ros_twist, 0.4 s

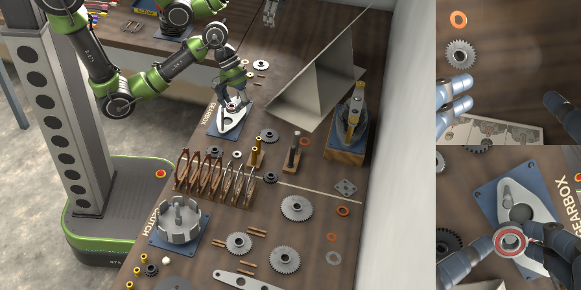R 491 -118 923, -2 1 -100, -81 59 2, 26, tips 0 -22 144, 12 21 146, -12 22 146. L 619 317 977, 0 0 -100, 42 91 0, 67, tips 0 43 145, 12 -42 147, -12 -42 147. Base. Camera 548 -1189 1863, -7 69 -72, 100 9 -1

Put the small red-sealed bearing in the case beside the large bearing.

right_twist: {linear: {x: -0.019, y: 0.015, z: -0.099}, angular: {x: 0.00, y: 0.00, z: 0.00}}
right_gripper: {position: 0.011}
right_thumb: {thumb_x: 0.000, thumb_y: 0.000, thumb_z: 0.000}
right_index: {index_x: 0.000, index_y: 0.000, index_z: 0.000}
right_middle: {middle_x: 0.000, middle_y: 0.000, middle_z: 0.000}
left_twist: {linear: {x: 0.000, y: 0.000, z: 0.000}, angular: {x: 0.00, y: 0.00, z: 0.00}}
left_gripper: {position: 0.067}
left_thumb: {thumb_x: 0.000, thumb_y: 0.000, thumb_z: 0.000}
left_index: {index_x: 0.000, index_y: 0.000, index_z: 0.000}
left_middle: {middle_x: 0.000, middle_y: 0.000, middle_z: 0.000}
cmd_vel: {linear: {x: 0.000, y: 0.000}, angular: {z: 0.000}}
